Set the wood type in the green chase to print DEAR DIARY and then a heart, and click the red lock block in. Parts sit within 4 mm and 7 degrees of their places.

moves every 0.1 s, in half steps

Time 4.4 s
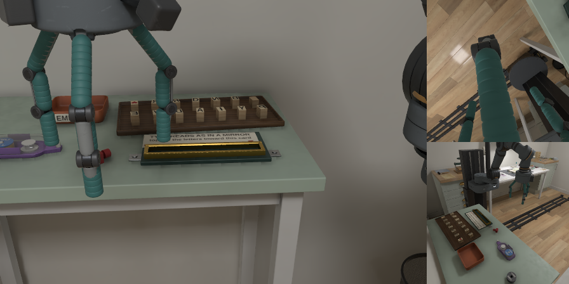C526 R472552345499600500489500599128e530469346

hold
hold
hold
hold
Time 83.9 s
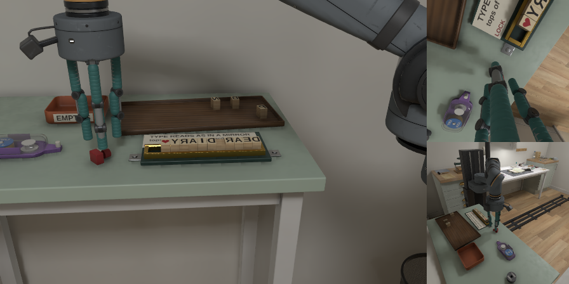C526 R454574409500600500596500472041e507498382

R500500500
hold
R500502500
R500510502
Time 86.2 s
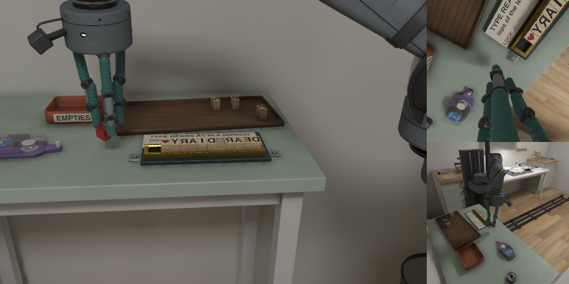C526 R457570412497599513599505484029e512491373

R541502531553460489500
R541502533556460486500
R541502533555462482500
R540502529554464478500
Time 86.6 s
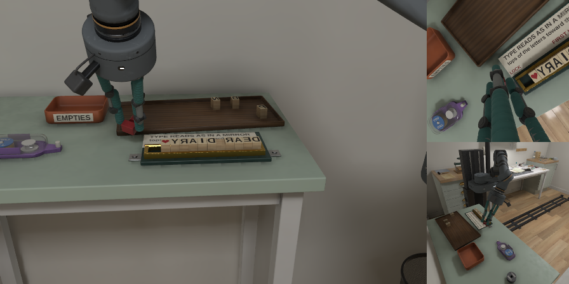C526 R465570418495587549599498515029e522489357

R540500529555466474500
R538502530555470472500
R533504527549474473500
R528510522544480477500
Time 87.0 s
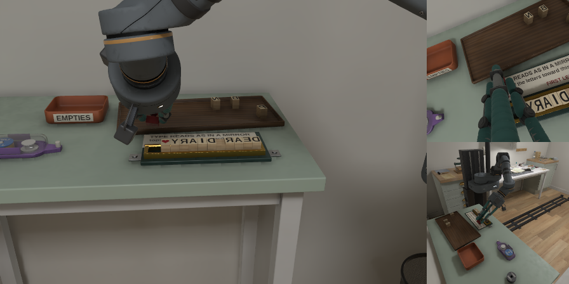C526 R475570425492560580588467533029e527494349

R517522512527488485500
R507530504513496493500
R502522501
hold
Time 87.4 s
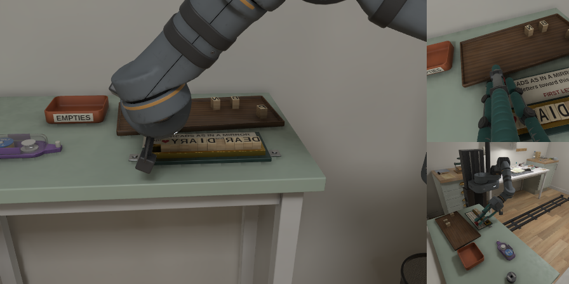C526 R477575427492549587584457532029e526501348

hold
hold
R500506500
R500510500
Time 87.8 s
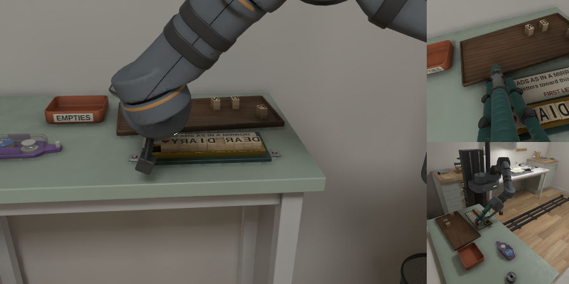C526 R477576427492550586584457533029e526501348

R500510498
R501510496
R500508494
R500506494
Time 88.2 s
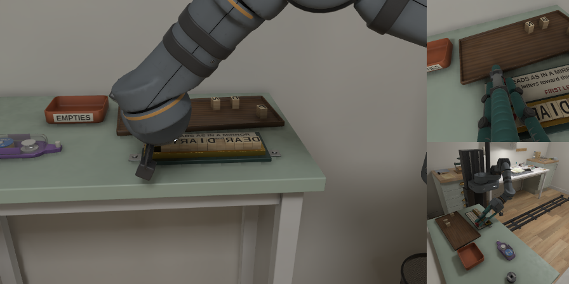C526 R477577426492549587584457532029e525503347

R500506494
hold
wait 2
R500500500500500500500
hold
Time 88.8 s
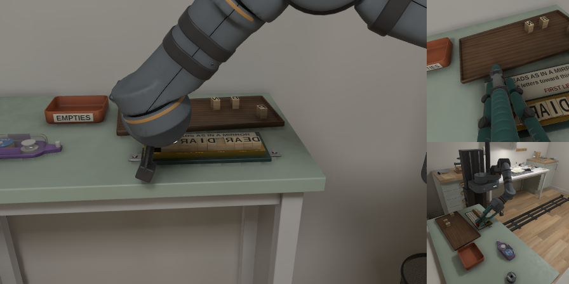C526 R477578426492549587584457532029e525503347

hold
hold
R500500500500500500510
R500500500500500500509
hold
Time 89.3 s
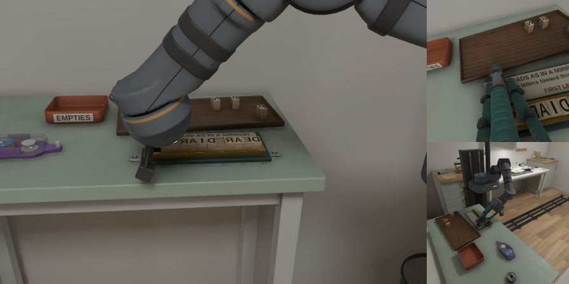C526 R477578426492549587584457532037e525503347

hold
hold
hold
R501490489498500500500
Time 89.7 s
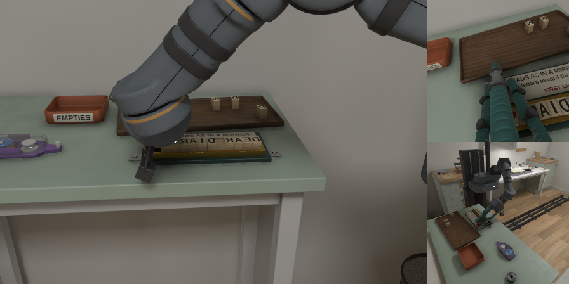C526 R477577426492549587584457532038e525503347

R503480481494500500500
R503480487479500497500
R500486500460500496497
R500490510447502495500
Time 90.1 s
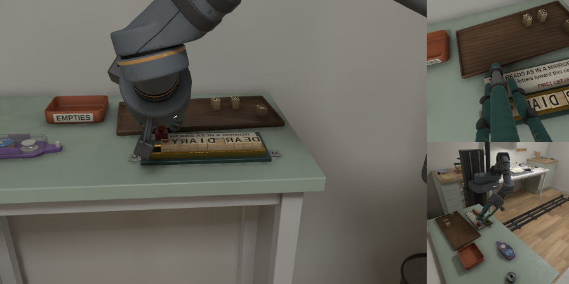C526 R478573423493566575583462541035e528494349

R501490512441502496496
R499488511439500497500
R497486511437500497500
R497486511437500497500
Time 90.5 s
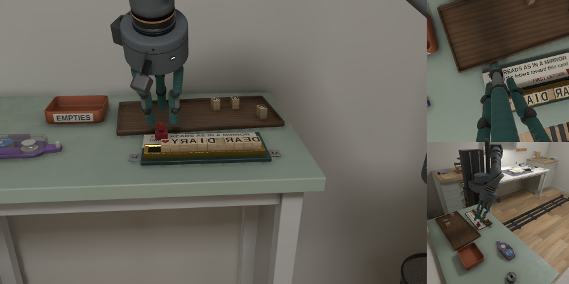C526 R478571426497589546583477551033e526481365

R496488509439498497497
R495490505446498497500
R497494503454500499500
R499508502469500499500
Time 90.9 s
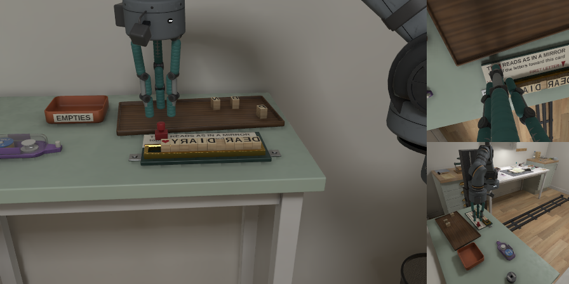C526 R477569427500600506582497557030e522481385

R499518502482500502500
R500514498492500502500
hold
hold
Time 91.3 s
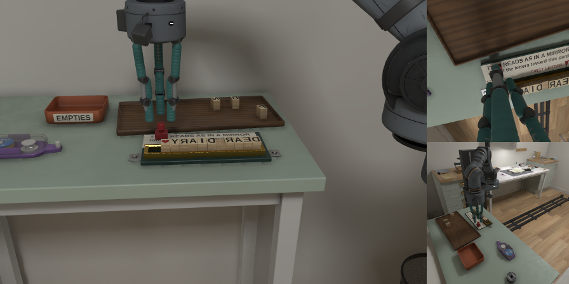C526 R477571427499600501582500557030e521483390

hold
R500512502
R500522502
R500520502
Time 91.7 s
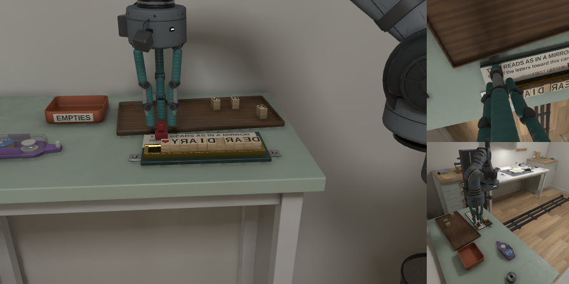C526 R477574427499600501582500557030e521484390

R499514502500500500470
R498508500
R500504500
hold
